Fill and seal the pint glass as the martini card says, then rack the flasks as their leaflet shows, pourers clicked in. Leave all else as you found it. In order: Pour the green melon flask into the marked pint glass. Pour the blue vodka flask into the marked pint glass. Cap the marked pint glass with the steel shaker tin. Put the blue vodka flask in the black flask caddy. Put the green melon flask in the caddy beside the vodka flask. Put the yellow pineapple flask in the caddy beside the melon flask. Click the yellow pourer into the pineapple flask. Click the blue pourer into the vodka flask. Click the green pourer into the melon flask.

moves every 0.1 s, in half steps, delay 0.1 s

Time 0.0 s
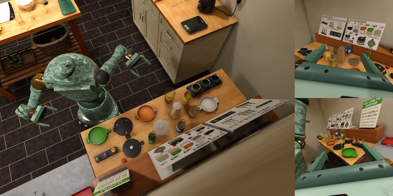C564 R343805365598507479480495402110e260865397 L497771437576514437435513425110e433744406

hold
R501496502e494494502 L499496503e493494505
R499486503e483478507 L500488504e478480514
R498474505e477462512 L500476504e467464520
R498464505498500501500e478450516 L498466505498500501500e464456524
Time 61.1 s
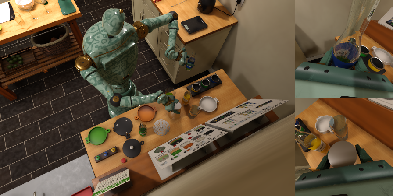C564 R560825391569572492489500401071e450782387 L599826494593534488487500401057e549770564

R497448499
R497456499
R498470501
R500484500
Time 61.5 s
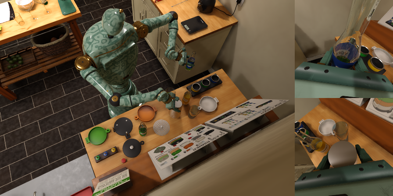C564 R560816391569572492489500401071e450778386 L599825494593534488487500401057e549770564

hold
hold
hold
R492482501
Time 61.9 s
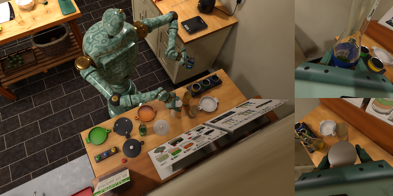C564 R560815391569572492489500401071e450777385 L599826494593534488487500401057e549770564

R485460500
R474432500
R467410503
R462398507
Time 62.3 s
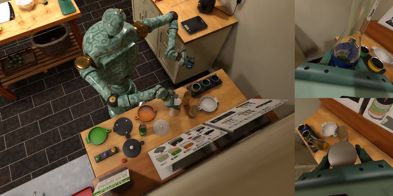C564 R556804391570571492489500401071e448774382 L599826494593534488487500401057e549770564

R459396515
R456406536
R454420561
R455446584
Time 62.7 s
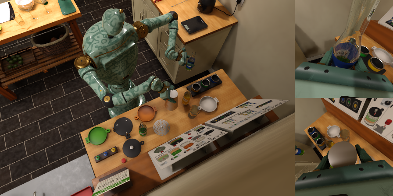C564 R548786395570571492488500401071e443763376 L599826494593534488487500401057e549770564

R460470597500500500500
R463486604
R463492609
R461490608
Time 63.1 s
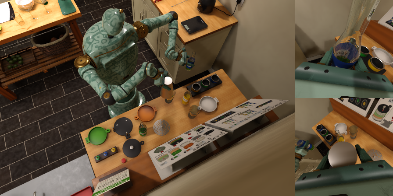C564 R539779415570571492488500401071e444755377 L599826494593534488487500401057e549770564

R458484607500498500500
R456476601
R454472591
R464476569
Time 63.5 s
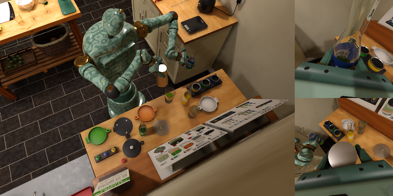C564 R529775440570571492489500401071e450746384 L599826494593534488487500401057e549770564

R477484542500500500500
R487490521
R494496507
hold
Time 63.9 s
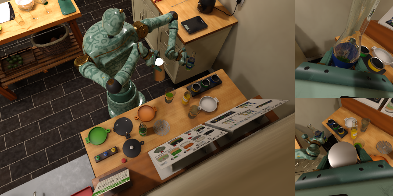C564 R525772448570571492489500401071e453739389 L599826494593534488487500401057e549770564

hold
hold
hold
R498496501
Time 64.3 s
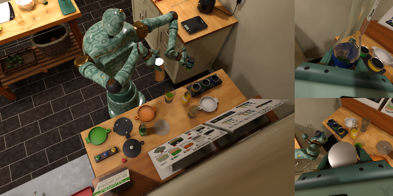C564 R525772448570571492489500401071e453739389 L599826494593534488487500401057e549770564

hold
hold
R498498501
hold
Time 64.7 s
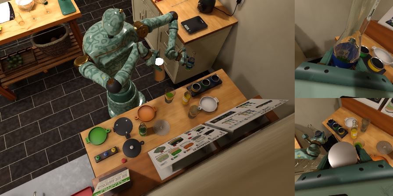C564 R525772448570571492489500401071e453739389 L599826494593534488487500401057e549770564

R499498498
R509502490
R520508476
R537518459
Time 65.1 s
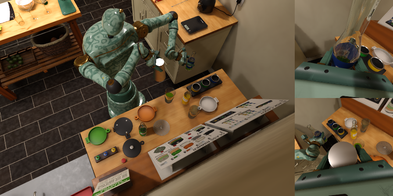C564 R526772447570571492489500401071e453740389 L599825494593534488487500401057e549770564

R553526441
R562528431
R565530427
R560528431
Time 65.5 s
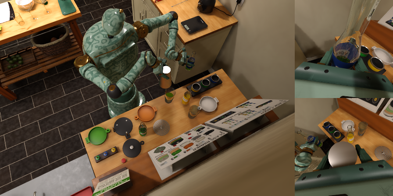C564 R537778436570571492489500401071e452749386 L599826494593535488487500401057e549770564

R553528441
R534530462
R516534480
R503530492
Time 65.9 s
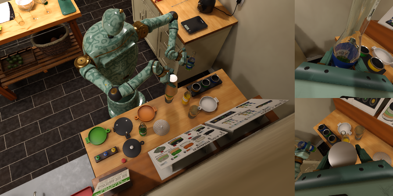C564 R549785423570571492489500401071e453757385 L599826494593535488487500401057e549770564

R499528498
R498522501
R498516501
R498506501
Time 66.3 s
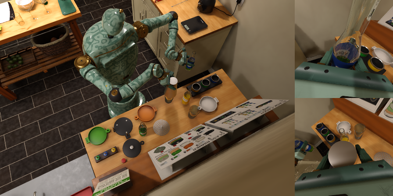C564 R550791422570571492489500401071e453761385 L599826494593534488487500401057e549770564

hold
hold
R498504501
R498510501
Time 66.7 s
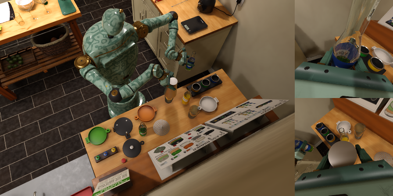C564 R550792422570571492489500401071e453762385 L599826494593534488487500401057e549770564

R498518501
R496520502
R497516499
R500512500
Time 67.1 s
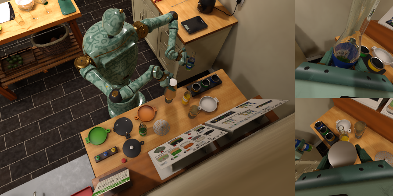C564 R550796422570571492489500401071e452764385 L599826494593534488487500401057e549770564

R502512499
R502516499
R502516499
hold
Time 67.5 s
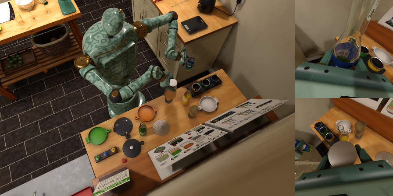C564 R550797422571570492489500401071e452765385 L598825494593534488487500401057e549770564

R500510500
R500504500
R499494498
R497486499501500502500
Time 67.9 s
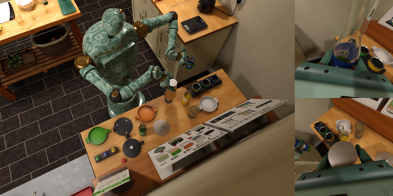C564 R550797422570571492489500401070e452765385 L599826494593534488487500401057e549770564

R496480502
R494478502
R496484502
hold
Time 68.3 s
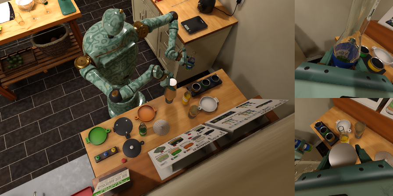C564 R550794422570571492489500401069e453763385 L599825494593534488487500401057e549770564

hold
hold
hold
R496500502
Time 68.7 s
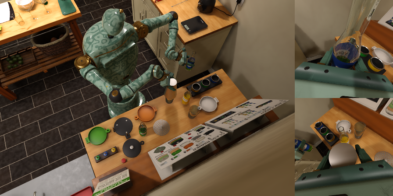C564 R550794422570571492489500401069e453763385 L599826494593534488487500401057e549770564

R496504502
R496508502
R496506500
R496502500
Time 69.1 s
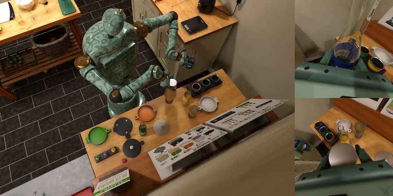C564 R550796422570571492489500401069e453764385 L599826494593534488487500401057e549770564

R498504501500500500540
R498504501501500502540
R498502501501500502530
hold
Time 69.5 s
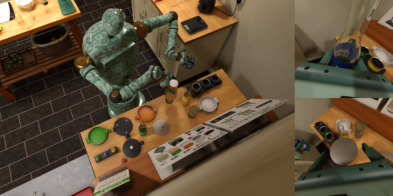C564 R550796422570571492489500401109e452764385 L599826494593534488487500401057e549770564

hold
hold
hold
hold
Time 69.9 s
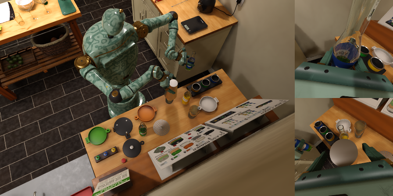C564 R550796422570571493489500401110e452764385 L599826494593534488487500401057e549770564

hold
hold
hold
R489488500 L505488487
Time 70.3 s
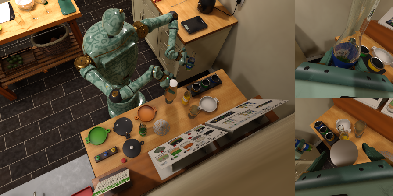C564 R550796422570571493489500401110e452764385 L599826494593534488487500401057e549770564

R477472503 L514476470500502500500
R460450504 L523460447500506500500
R446434501 L533446428499508498500
R431440490498504501500 L541444416499508498500
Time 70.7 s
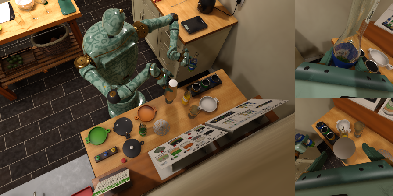C564 R544789423570571493489500401110e450761383 L603820486593535486484501401057e550773562

R422460474498510501500 L544450408500508500500e520542448
R424498454501518502500 L544468403500510500500
R426530438502522504500e442512459 L546488398499510498500
R429546430502524504500 L547508400499510498500
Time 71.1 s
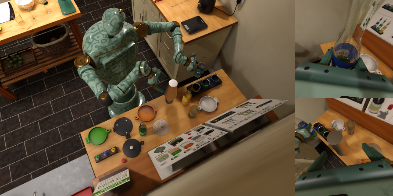C564 R527784416569571486479500402110e440753375 L613811466592535480478501402057e554782551

R429548430502524504500 L543518411500510500500
R430548432502526504500 L530518433500508500500
R428548432500526504500 L517512458500506500500
R428548431499524503500 L505504481
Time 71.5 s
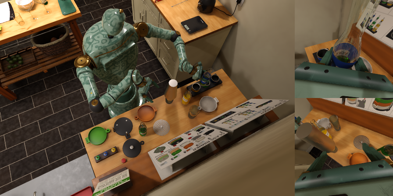C564 R515793402565572476464501407110e426758367 L621815449591534475474501404057e556792534

R428548431499524503500
R428550431502526504500 L497498499
R426550431502526504500
R428548432502524504500
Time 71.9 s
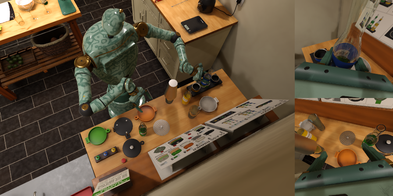C564 R497805385557574464445501416110e410763362 L622816446590534474472501404057e556792532

R428546432499524503500
R426546433499524503500
R426546433502524504500
R428546432501524502500
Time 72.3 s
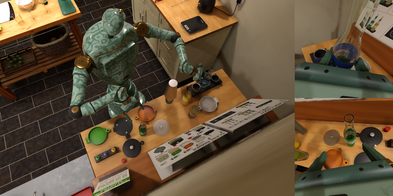C564 R484814373550575456433501426110e394768361 L622816446590534474472501404057e556792532

R429546434499524503500
R430544436499524503500
R436540440501522502500
R452530457501516502500
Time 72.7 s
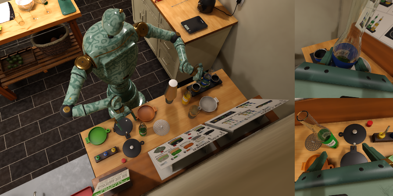C564 R467825356539576448419500441110e379771363 L622816446590534474472501404057e556792532

R467518473501512502500
R484508487
hold
hold
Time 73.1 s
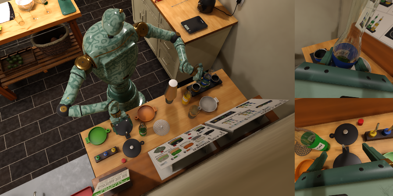C564 R461829351534577446415500447110e373772365 L622816447590534474472501404057e556792532

hold
L512496512
L529498523
L550498536
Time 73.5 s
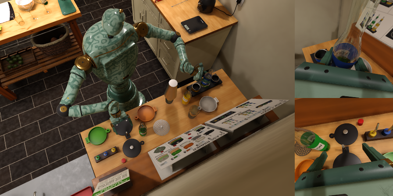C564 R461829351534577446415500447110e373772365 L624816448590534474472501404057e556792532

L562498545
L571496550
L572496552497500499500
L569496551
